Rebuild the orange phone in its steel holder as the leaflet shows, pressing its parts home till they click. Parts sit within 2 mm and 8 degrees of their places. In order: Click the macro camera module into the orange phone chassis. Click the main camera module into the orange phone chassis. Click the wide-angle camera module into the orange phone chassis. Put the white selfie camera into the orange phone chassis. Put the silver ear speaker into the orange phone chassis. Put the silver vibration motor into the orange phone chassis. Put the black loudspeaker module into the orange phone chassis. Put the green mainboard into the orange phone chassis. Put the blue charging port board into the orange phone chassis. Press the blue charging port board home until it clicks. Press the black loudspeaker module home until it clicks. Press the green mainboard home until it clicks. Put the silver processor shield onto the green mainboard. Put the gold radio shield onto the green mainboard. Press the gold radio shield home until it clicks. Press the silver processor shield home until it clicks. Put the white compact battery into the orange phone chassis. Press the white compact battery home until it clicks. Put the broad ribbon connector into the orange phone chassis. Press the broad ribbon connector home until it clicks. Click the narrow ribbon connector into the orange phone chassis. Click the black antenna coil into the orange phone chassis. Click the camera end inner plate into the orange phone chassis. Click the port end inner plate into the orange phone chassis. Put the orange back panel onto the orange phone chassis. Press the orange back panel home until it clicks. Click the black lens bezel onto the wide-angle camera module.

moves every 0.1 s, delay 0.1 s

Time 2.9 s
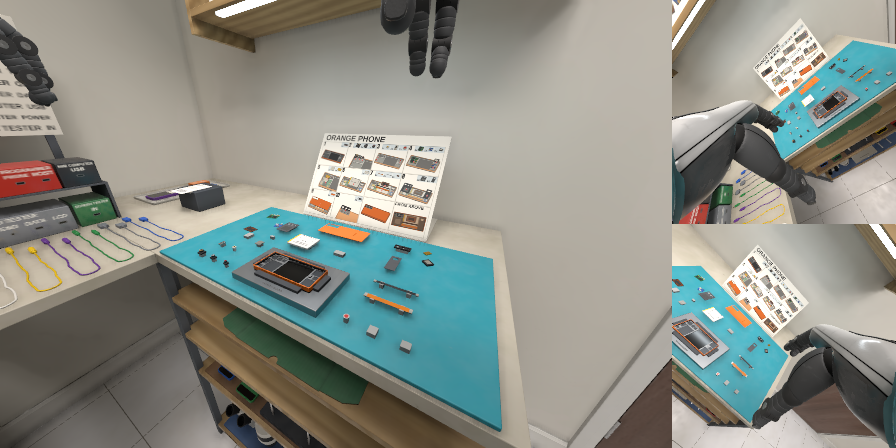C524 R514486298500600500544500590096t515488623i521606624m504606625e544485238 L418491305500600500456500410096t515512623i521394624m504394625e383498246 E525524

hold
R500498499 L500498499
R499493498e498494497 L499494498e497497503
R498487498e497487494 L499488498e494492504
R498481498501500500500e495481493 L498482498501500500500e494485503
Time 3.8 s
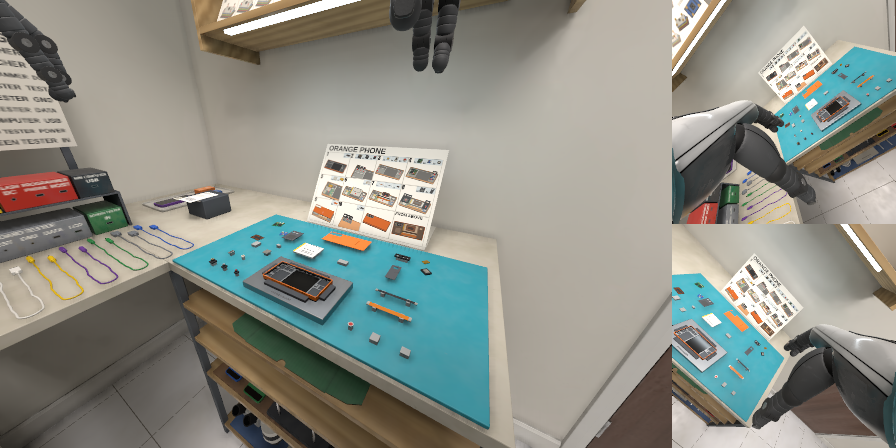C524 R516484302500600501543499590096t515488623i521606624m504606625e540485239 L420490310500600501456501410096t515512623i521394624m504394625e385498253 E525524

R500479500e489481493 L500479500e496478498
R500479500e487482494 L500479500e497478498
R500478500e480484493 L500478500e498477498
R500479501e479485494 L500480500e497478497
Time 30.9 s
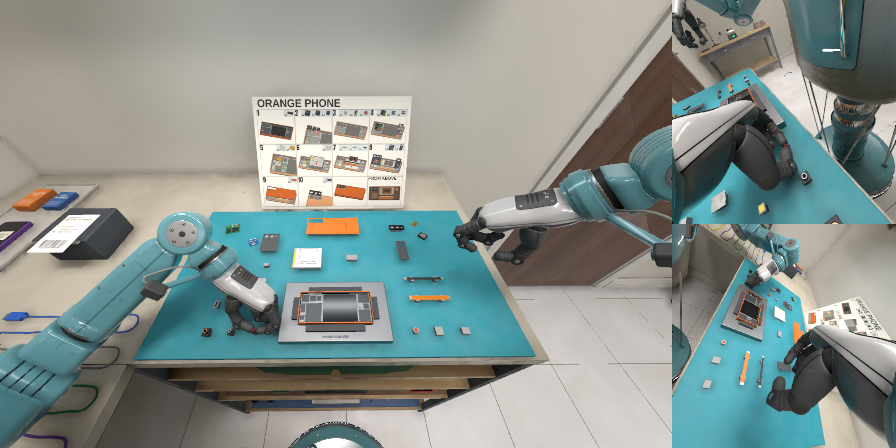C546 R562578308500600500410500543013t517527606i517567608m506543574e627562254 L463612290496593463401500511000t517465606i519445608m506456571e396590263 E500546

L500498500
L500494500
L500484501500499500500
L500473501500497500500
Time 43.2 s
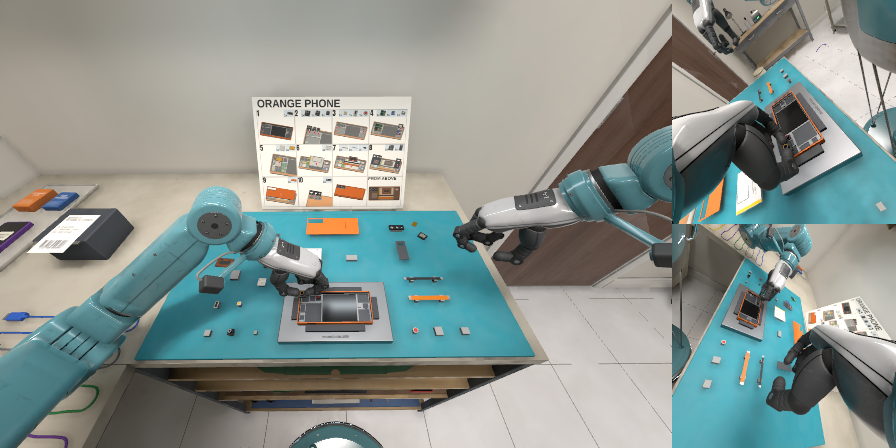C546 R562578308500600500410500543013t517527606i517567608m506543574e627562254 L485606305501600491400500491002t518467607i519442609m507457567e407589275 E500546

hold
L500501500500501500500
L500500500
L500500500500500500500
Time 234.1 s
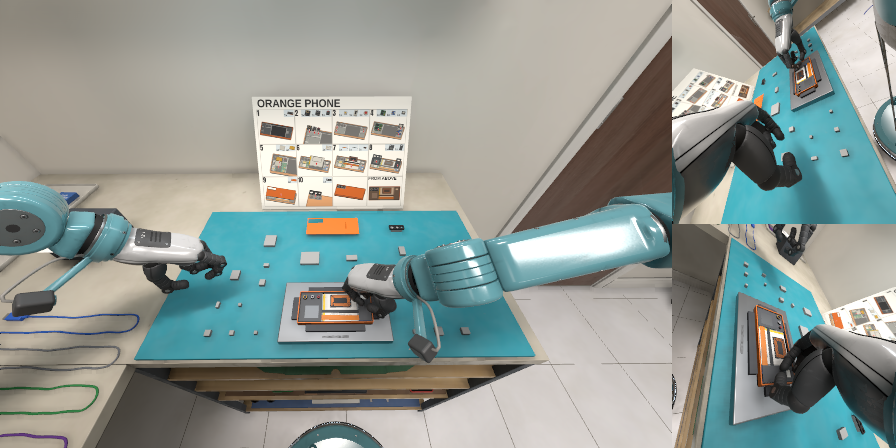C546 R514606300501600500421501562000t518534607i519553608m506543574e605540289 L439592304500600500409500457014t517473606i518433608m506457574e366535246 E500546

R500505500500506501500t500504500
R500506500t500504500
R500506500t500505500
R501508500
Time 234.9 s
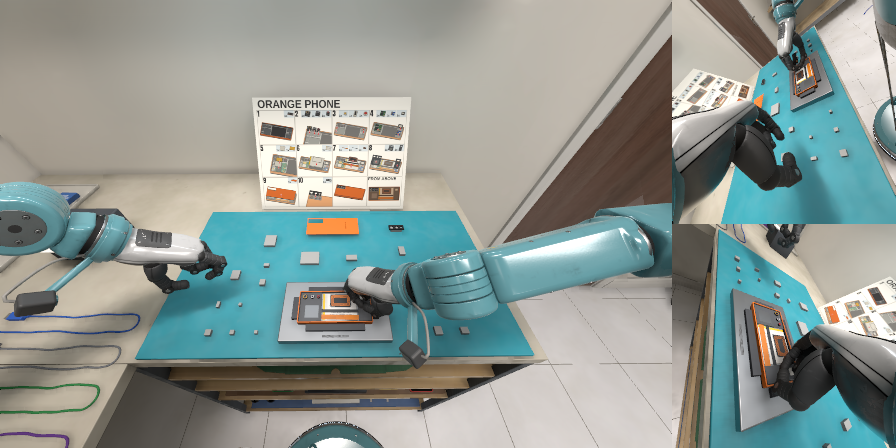C546 R514609300499600500426499567000t517540605i520551606m506543574e604544290 L439592305500600500409500457014t517473606i518433608m506457574e366535246 E500546

R502502500t502509495i502493496m500500498
R502495500t501499500i500504500m500500501
R501488500t500492503i498511502m500500502
R500483500t500491502i498512502
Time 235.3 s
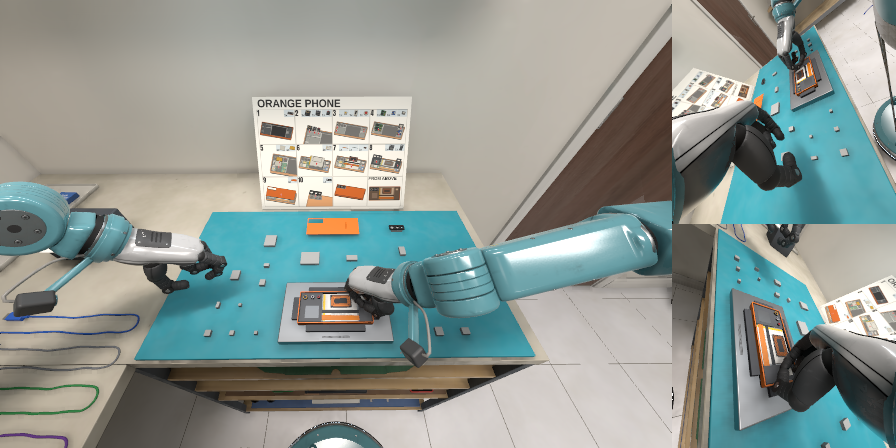C546 R514607300500600499426500567000t518540605i519552606m506543573e604543289 L439592304500600500409500457014t517473606i518433608m506457574e366535246 E500546

R500488500
Re499493501
hold
hold
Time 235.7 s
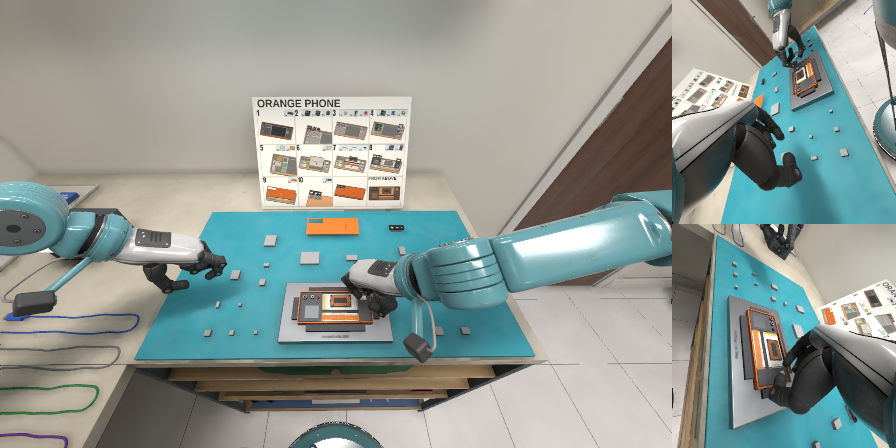C546 R514603300500600500426500567006t517532607i518563608m506543574e604539289 L439592304500600500409500457014t517473606i518433608m506457574e366535246 E500546

R500495499
R500491499
R500493500
hold
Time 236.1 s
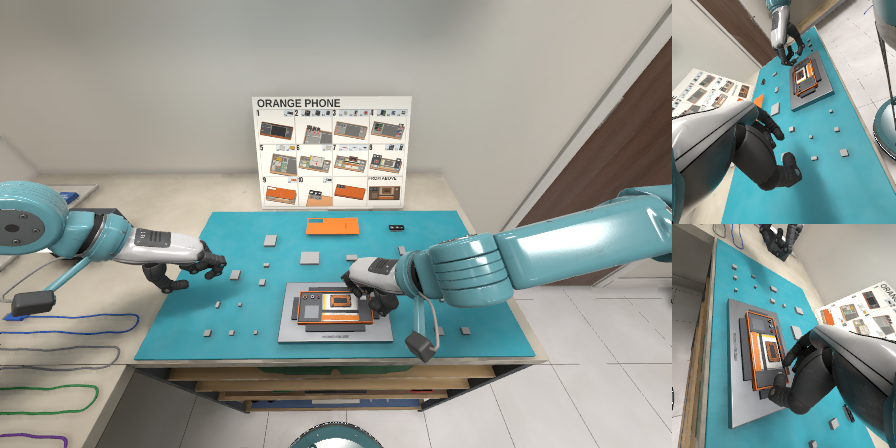C546 R514601300500600500426500567007t518531607i518563608m506543574e604538290 L439592304500600500409500457014t517473606i518433608m506457574e366535246 E500546

hold
R500500500
Rt500497504i499504506m500500504
Rt500486514i497517515m499504521
Rt500472518i499532517m497525543
Rt500466513i501536510m496548545
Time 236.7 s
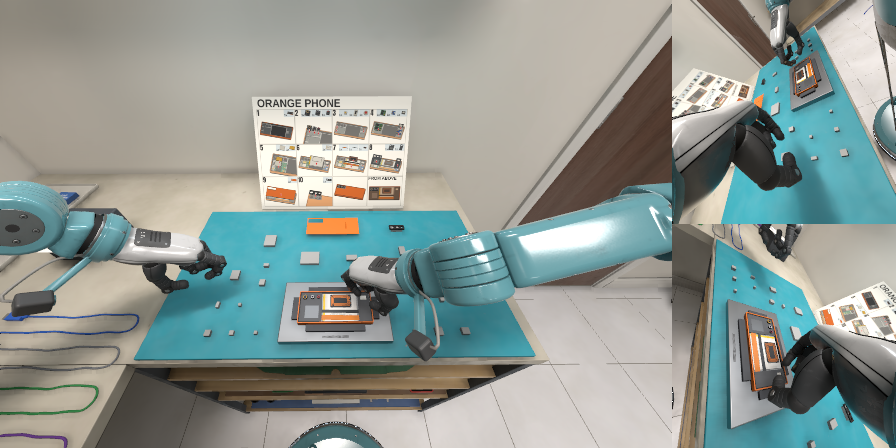C546 R514601300500600499426500567013t518528612i516568615m506543580e604537290 L439592304500600500409500457014t517473606i518433608m506457574e366535246 E500546

Rt500472504i505526501m499558529
Rt498483499i505512498m501536511
Rt498490498i504504499m501521501
Rt498495499m500508500
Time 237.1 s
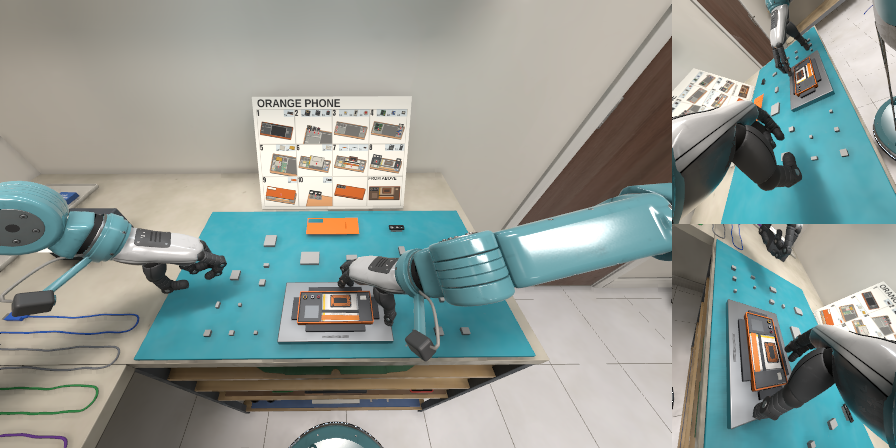C546 R514601300500600499426500567096t517491624i520605624m504599626e604537290 L439592304500600500409500457014t517473606i518433608m506457574e366535246 E500546

hold
hold
R499490503500504500500t500502501i500492502m500498500
R498481509500508500500t500508501i500487501m500492499
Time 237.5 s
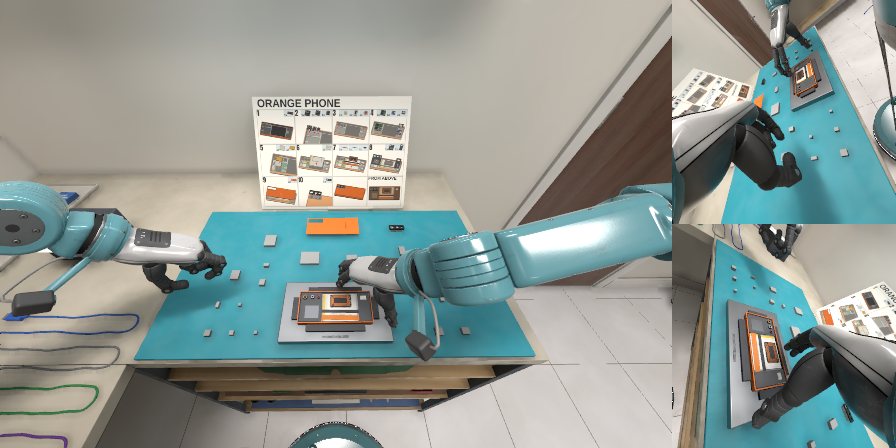C546 R514600300500600499426501567096t515488623i521606624m504606626e604536290 L439592304500600500409500457014t517473606i518433608m506457574e366535246 E500546

R494483524500513500500t500512501i500484501m500489500
R490492540501516500500t500513501i500489500m500489500e483494511
R487498547501517500500t500510501i500496500m500489500e477497514
R487500548501517500500i500498500m500495500e475500514
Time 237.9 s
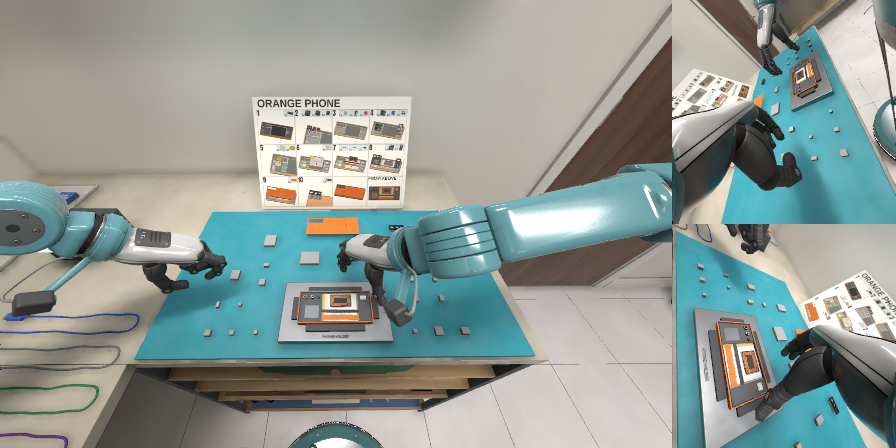C546 R511595312500600500441500580076t515501626i521589625m504594625e597534294 L439592304500600500409500457014t517473606i518433608m506457574e366535246 E500546

R487500548501517500500t500503498m500495500e474502513
R487499549501517501500t500499500i500496500e473502512
R487500548501518501500t500512500i500489500m500492499e470502512
R487501548501518500500t500501500i500501500m500499500e468503511
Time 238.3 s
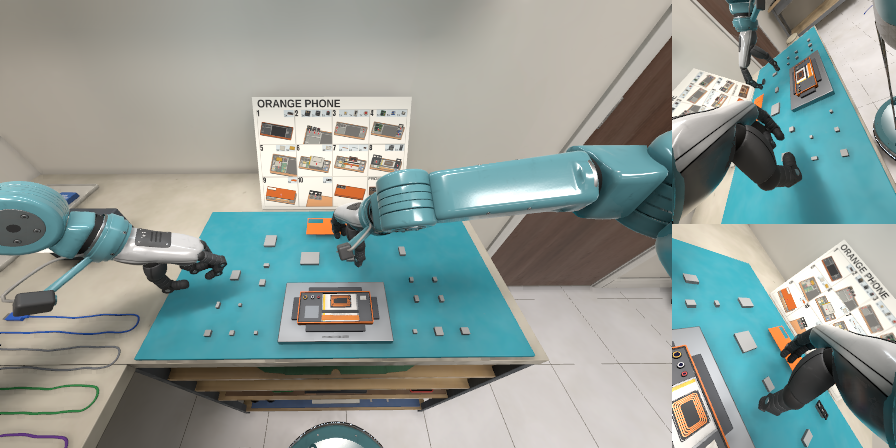C546 R506595333499600500462500593068t516504625i521586625m504588625e586534299 L439592304500600500409500457014t517473606i518433608m506457574e366535246 E500546

R487501548501517500500t500510500i500496500m500497500e466504510
R488503546501516500500t500496499i500506500m500503500e466506508
R491513536501515500500e470511506
R493522525502513500500m500503500e475514504
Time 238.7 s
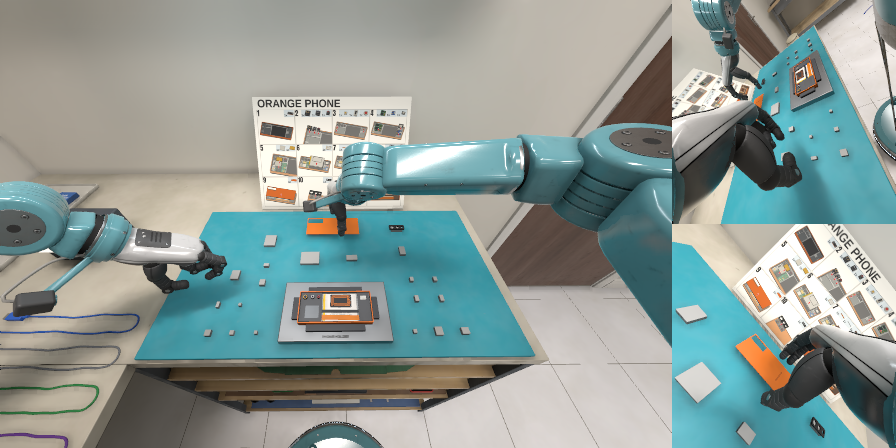C546 R501595350500600500484500599058t516511625i521583626m504585625e575536302 L439592304500600500409500457014t517473606i518433608m506457574e366535246 E500546

R496525515502510500500i500502500
R498522508501506500500t500499500
R499513503501503500500
R500505501
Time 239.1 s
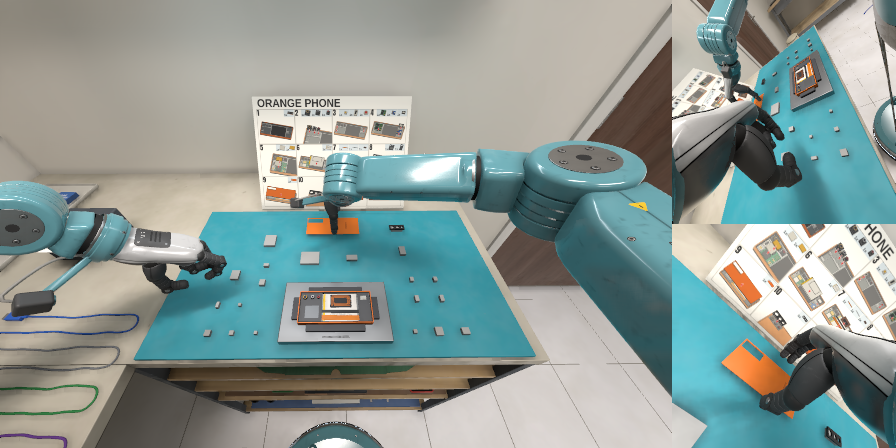C546 R499604357500600501499499600066t515506624i521587626m504588625e566541303 L439592304500600500409500457014t517473606i518433608m506457574e366535246 E500546

hold
hold
R500505500
R500509500
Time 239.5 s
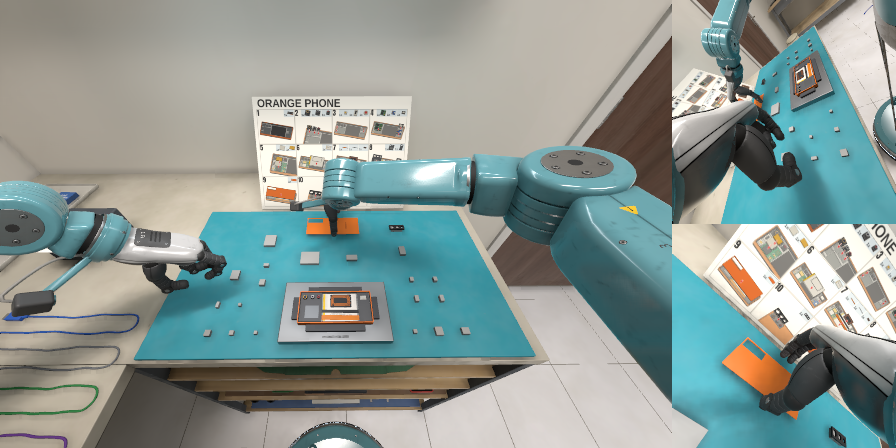C546 R499605358500600502499498600067t515506624i521588626m504588625e566542304 L439592304500600500409500457014t517473606i518433608m506457574e366535246 E500546

R500511500
R500509500
R500505500
hold
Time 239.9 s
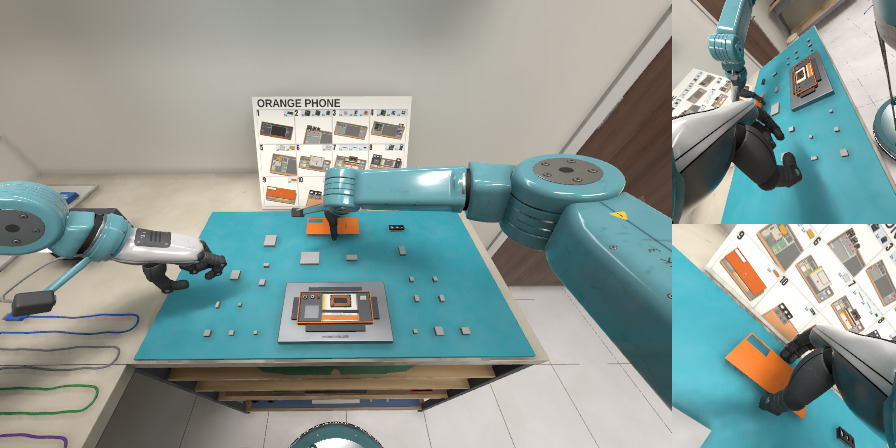C546 R499609358500600502499498600067t515506624i521588626m504588625e565544303 L439592304500600500409500457014t517473606i518433608m506457574e366535246 E500546

hold
Rt500505500i500496500m500495500
hold
Rt500505500i500496500m500495500
Rt500505500i500496500m500495500
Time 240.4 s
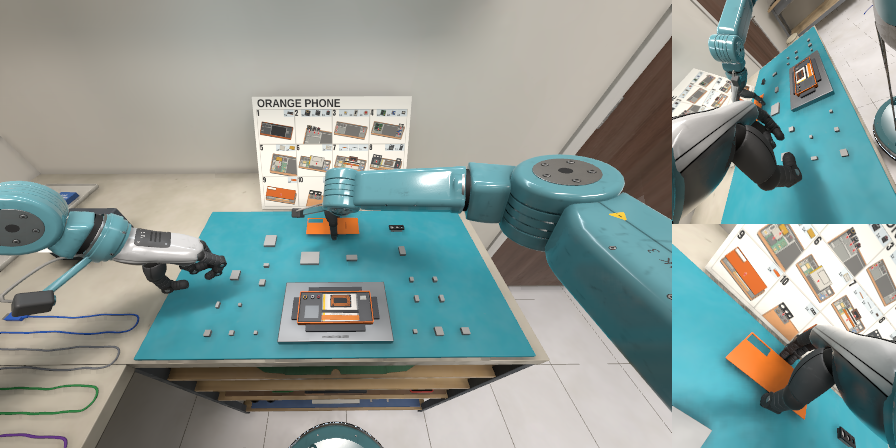C546 R499610358500600502499498600060t515509624i521584626m504584625e565545303 L439592304500600500409500457014t517473606i518433608m506457574e366535246 E500546

Rt500505500i500496500m500495500
Rt499500500i500495500m501500500
Rt500502500i500499500m500499500
hold
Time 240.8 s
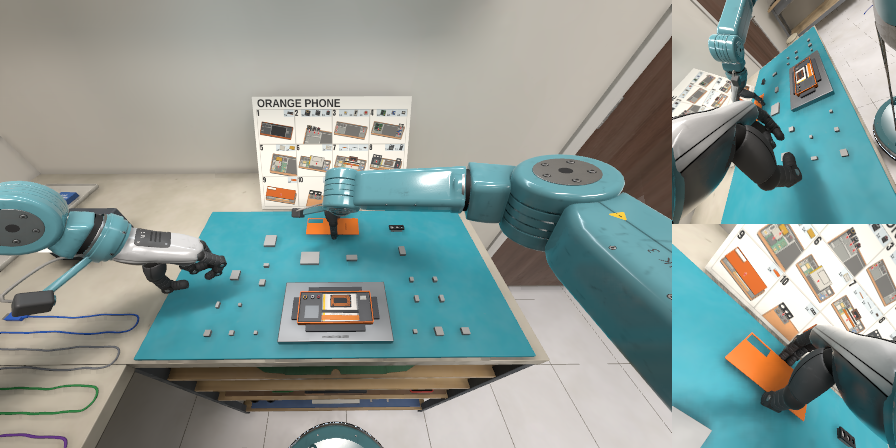C546 R499610358500600502499498600057t515509624i521581626m504582625e565545303 L439592304500600500409500457014t517473606i518433608m506457574e366535246 E500546

Rt500504500
hold
hold
R500496500
R500490500
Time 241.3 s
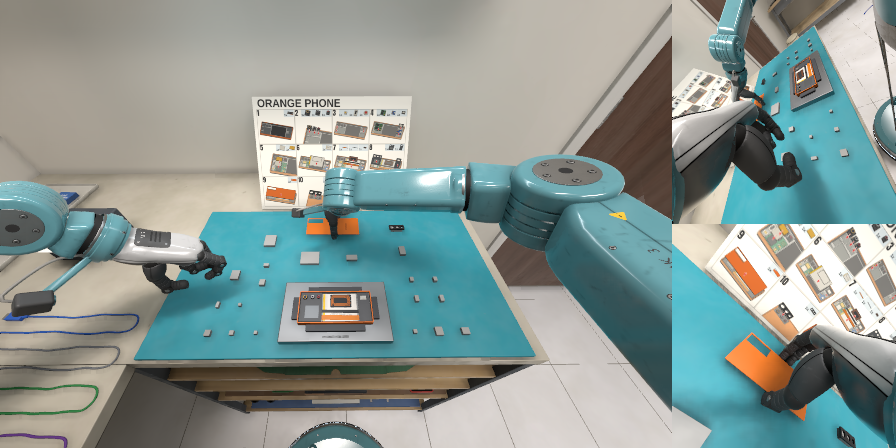C546 R499610358500600502499498600057t515510624i521582626m504582625e565545303 L439592304500600500409500457014t517473606i518433608m506457574e366535246 E500546

R500479500
R500470498e504481500
R500467487e506478500
R501470473e511481499
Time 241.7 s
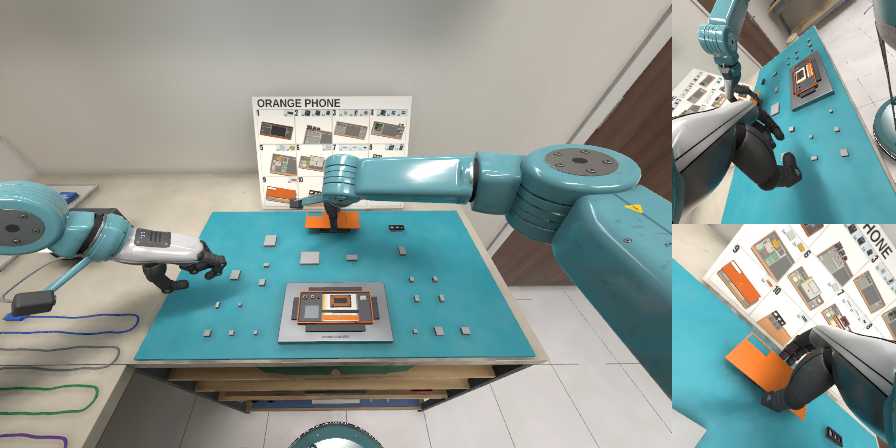C546 R499600357500600502499498600057t515510624i521582626m504582625e567538303 L439592304500600500409500457014t517473606i518433608m506457574e366535246 E500546

R502482461e514487498
R502493454e512492498
R501500449e510496498
R501500449e505497499
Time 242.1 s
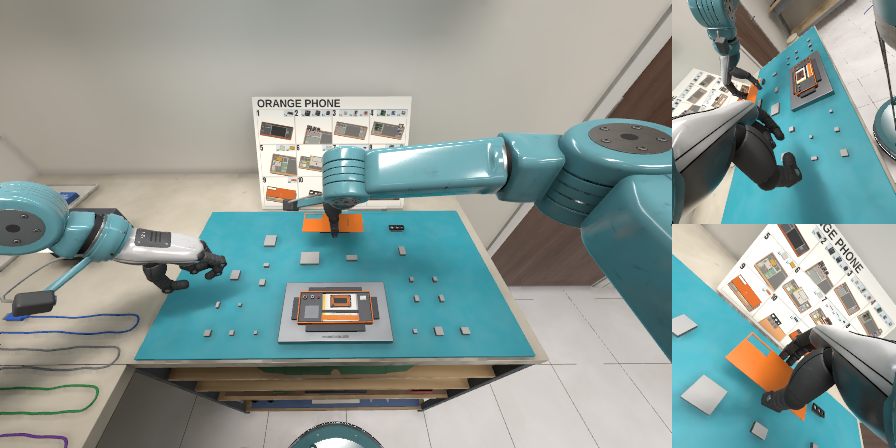C546 R500593343499600502499498600057t515510624i521582626m504582625e572534303 L439592304500600500409500457014t517473606i518433608m506457574e366535246 E500546

R501500449e502498500
R502501449e499499501
R502501449e494500501
R501502450499499500500e490502501
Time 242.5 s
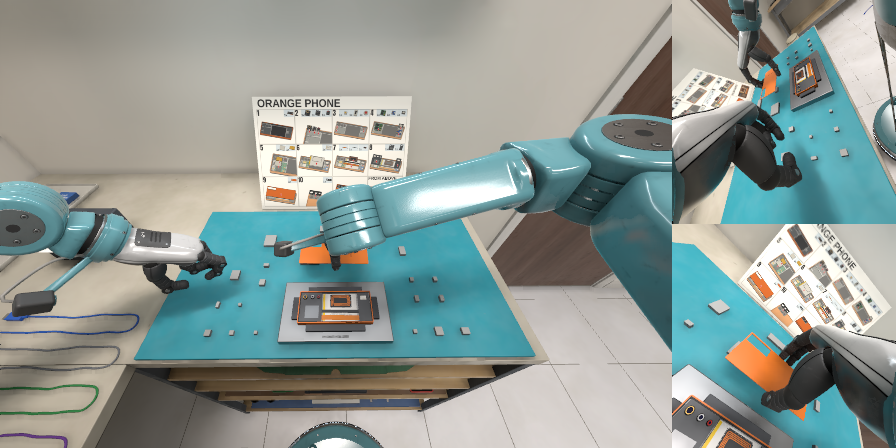C546 R500593321499600502499498600057t515510624i521582626m504582625e573533302 L439592304500600500409500457014t517473606i518433608m506457574e366535246 E500546

R500509456e488507502
R501517466e486512502
R501521478
R500520488
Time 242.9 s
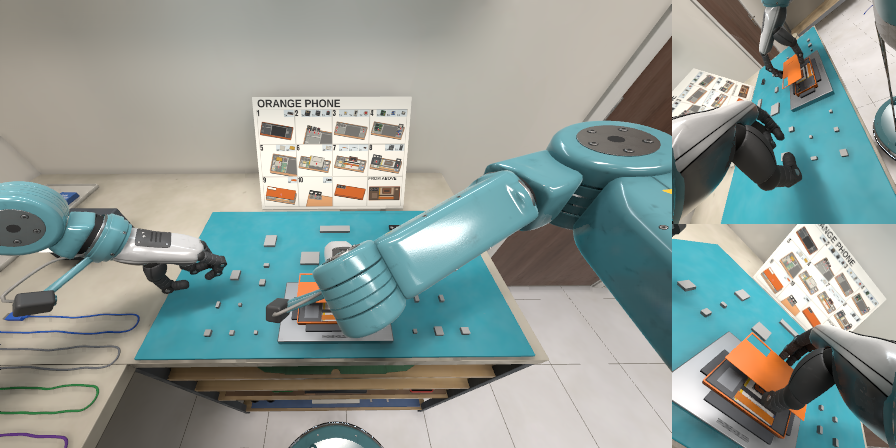C546 R501597303499600502498498600057t515510624i521582626m504582625e568536303 L439592304500600500409500457014t517473606i518433608m506457574e366535246 E500546

R500513495
hold
hold
hold
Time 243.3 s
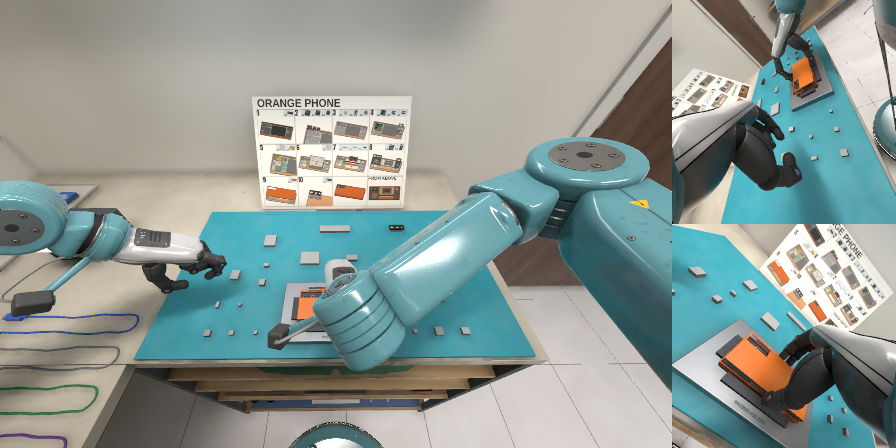C546 R501602300499600502498498600057t515510624i521582626m504582625e567540304 L439591304500600500409500457014t517473606i518433608m506457574e366535246 E500546

R499501500500500499500
R499502499500500498500
hold
hold
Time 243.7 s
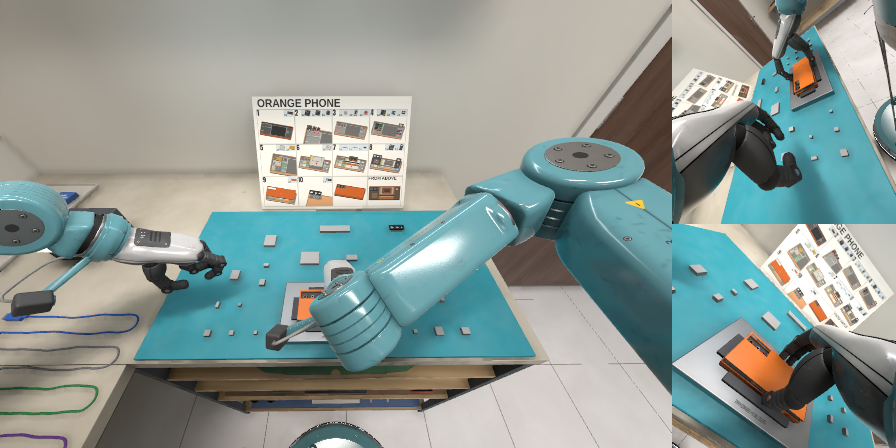C546 R501603300501600502498498600057t515510624i521582626m504582625e566540304 L439591304500600500409500457014t517473606i518433608m506457574e366535246 E500546

hold
Rt500501500m500499500
Rt501500500i500499500m500499500
Rt500499500i500501500m500501500
Rt500498500i500502500m500502500
Rt500498500i500503500m500503500
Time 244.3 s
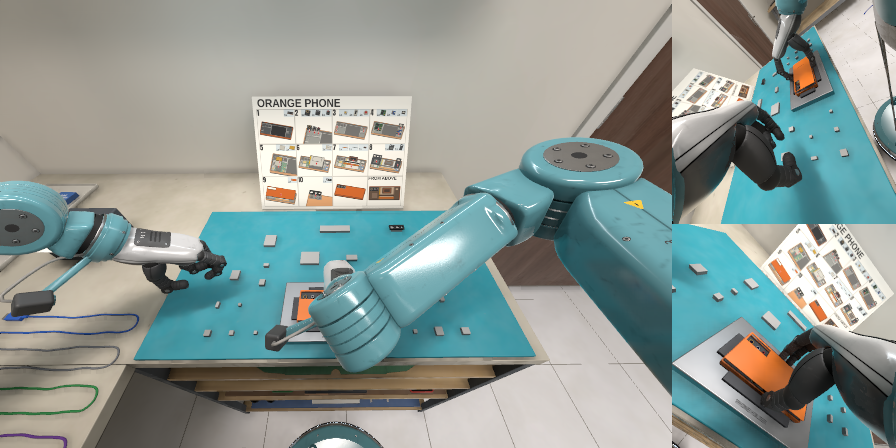C546 R501603300501600502498498600058t516509624i521582626m504582626e565540304 L439591304500600500409500457014t517473606i518433608m506457574e366535246 E500546

Rt500497500i500503500m500503500
Rt500498500i500503500m500503500
Rt500499500
hold
hold
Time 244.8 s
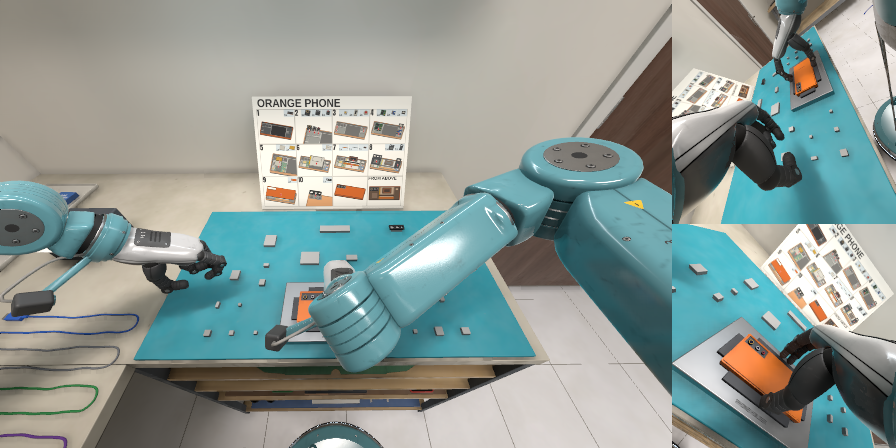C546 R501603300501600502498498600065t515507624i521586626m504586626e565540304 L439591304500600500409500457014t517473606i518433608m506457574e366535246 E500546

R500495500
R500491500
R500493500
R500497500
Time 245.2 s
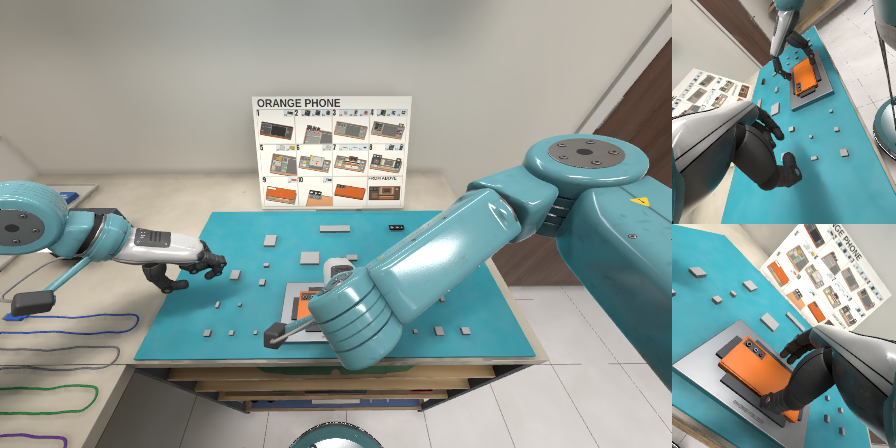C546 R501600300501600502498498600065t515507624i521587626m504586626e566539304 L439591304500600500409500457014t517473606i518433608m506457574e366535246 E500546

hold
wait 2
Rt516506501i501510499m500505500
Rt543531494i502523495m500516501
Rt555556478i504545481m500539495
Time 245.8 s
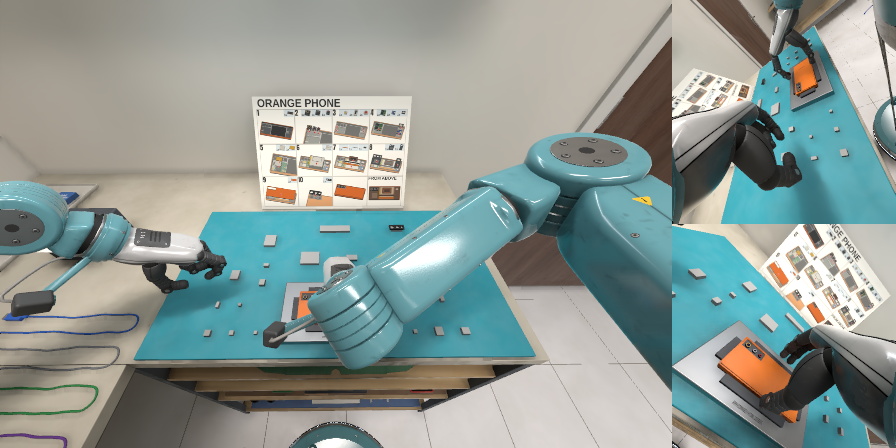C546 R501600300501600502498498600065t518507625i521588626m504587626e566538304 L439591304500600500409500457014t517473606i518433608m506457574e366535246 E500546

Rt539574460i504542478m501556482
Rt504572454i503530480m501549477
Rt485549466i502514488
Rt484523485m500506494
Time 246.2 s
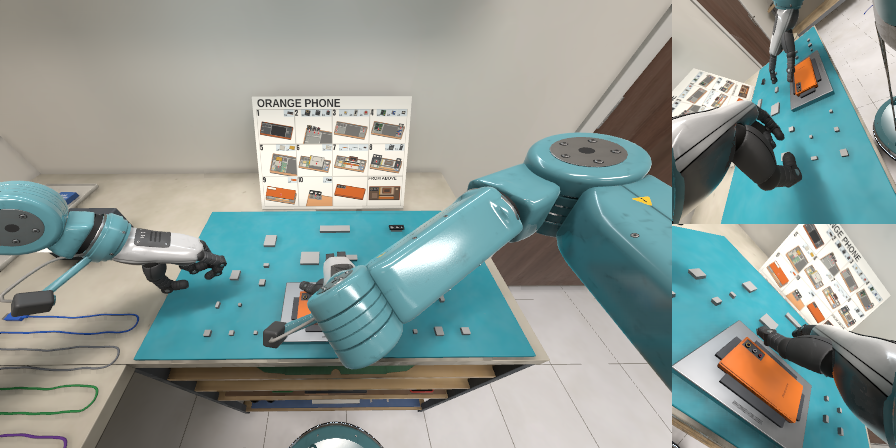C546 R501600300501600502498498600045t576579590i526635605m504643612e566538304 L439591304500600500409500457014t517473606i518433608m506457574e366535246 E500546

Rt493502501i497492508m500492506
Rt496486511i491461525m499454521
Rt488471514i491427527m500410503
Rt476459508i494419514m502406466
